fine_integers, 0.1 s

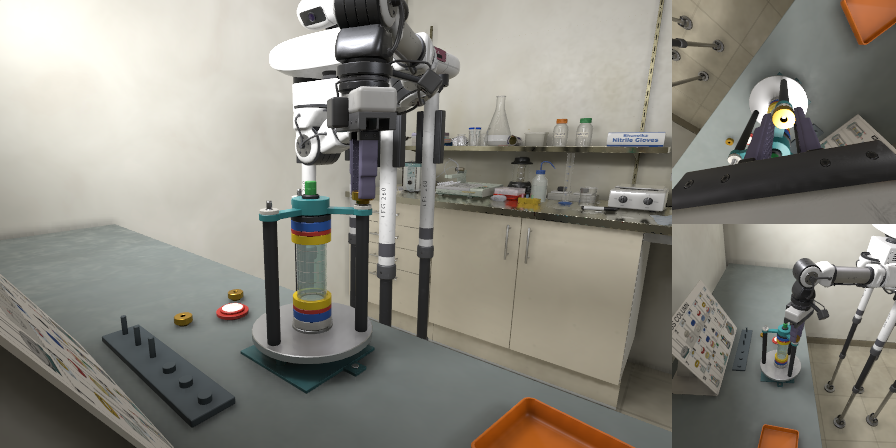R 654 441 243, 0 0 -100, 61 79 0, 28. Base. Camera 1077 737 302, -76 -61 -20, -63 78 0
65376,44135,24344,10172,29689,18,2767,0,0,0

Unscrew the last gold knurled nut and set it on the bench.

65367,44139,24344,3791,31080,-35,1876,-3,1,0
